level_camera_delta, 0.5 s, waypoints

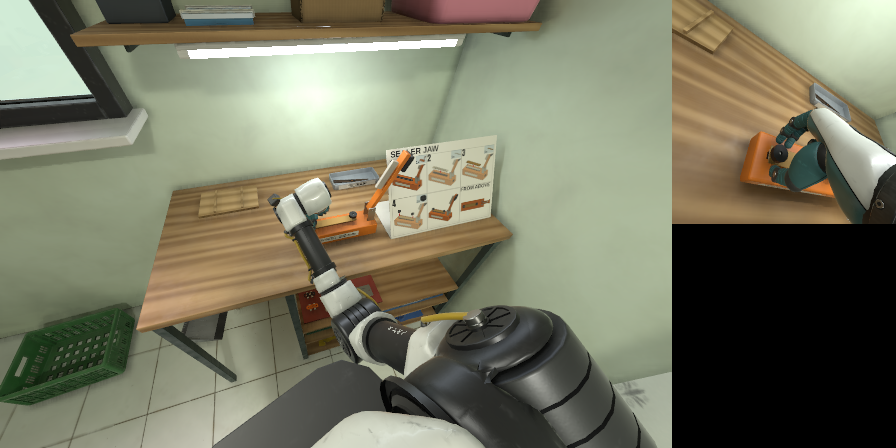R -64 567 540, 1 100 -1, -4 1 100, 33, tips 15 22 125, 24 70 126, 7 71 125, -10 40 63, -21 39 57. Base. Head -34 45. Camera 1449, 1 73 68, 100 -2 0

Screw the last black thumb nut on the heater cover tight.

R500500501500370501499t500500500i500500500m500500500r500500502l501500502 B500500500 E501500
